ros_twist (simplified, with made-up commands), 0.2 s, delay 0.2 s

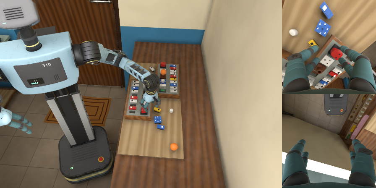R 380 -130 428, 0 0 -100, 0 100 0, 112, tips 19 -66 131, 19 66 131, -19 66 131, -19 -66 131. L 209 513 123, 0 0 -100, 24 -97 0, 53, tips 18 35 131, 19 -34 131, -19 -34 131, -19 34 131. Base. Camera 926 226 1132, -62 20 -76, 30 95 0

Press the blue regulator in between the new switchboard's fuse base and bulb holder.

right_twist: {linear: {x: 0.000, y: 0.000, z: 0.000}, angular: {x: 0.00, y: 0.00, z: 0.00}}
right_gripper: {position: 0.112}
right_thumb: {thumb_x: 0.000, thumb_y: 0.000, thumb_z: 0.000}
right_index: {index_x: 0.000, index_y: 0.000, index_z: 0.000}
right_middle: {middle_x: 0.000, middle_y: 0.000, middle_z: 0.000}
right_ring: {ring_x: 0.000, ring_y: 0.000, ring_z: 0.000}
left_twist: {linear: {x: 0.067, y: 0.051, z: -0.101}, angular: {x: 0.02, y: 0.01, z: 1.35}}
left_gripper: {position: 0.055}
left_thumb: {thumb_x: 0.000, thumb_y: 0.000, thumb_z: 0.000}
left_index: {index_x: 0.000, index_y: 0.000, index_z: 0.000}
left_middle: {middle_x: 0.000, middle_y: 0.000, middle_z: 0.000}
left_ring: {ring_x: 0.000, ring_y: 0.000, ring_z: 0.000}
cmd_vel: {linear: {x: 0.000, y: 0.000}, angular: {z: 0.00}}
